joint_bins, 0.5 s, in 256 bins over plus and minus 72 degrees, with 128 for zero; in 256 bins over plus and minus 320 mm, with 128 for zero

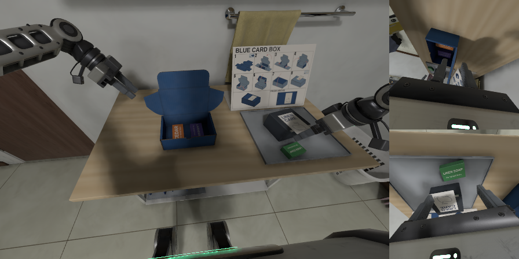R joints 103 99 -109 116 85 -68 3, 367 -433 125, 30 8 -95, -26 97 0, 104. L joints 96 38 -98 61 130 -79 -70, 559 177 201, -6 -57 -82, 100 0 -7, 33. Torso joints 363. Base. Head -6 49. Camera 118 -8 474, 66 -7 -75, -10 -100 0

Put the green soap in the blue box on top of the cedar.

110 118 113 119 117 160 133 240 128 128 128 128 128 128 128 77 128 128 128 128 128 128
